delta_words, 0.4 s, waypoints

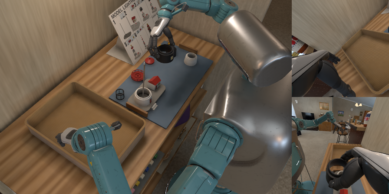R 109 690 832, 34 82 -47, -81 0 -58, 69, tips 15 6 124, 21 89 125, 4 90 125. L -182 728 381, 0 100 0, 84 0 -53, 96, tips 15 12 123, 21 -106 124, 4 -106 125. Base. Camera 975, 3 77 64, 100 -4 0

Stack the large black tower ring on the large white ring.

R left 70 up 40 near 40 ccw 10 close 14t501518499i499487500m500493500 L down 1 tipaway 0 B500500500
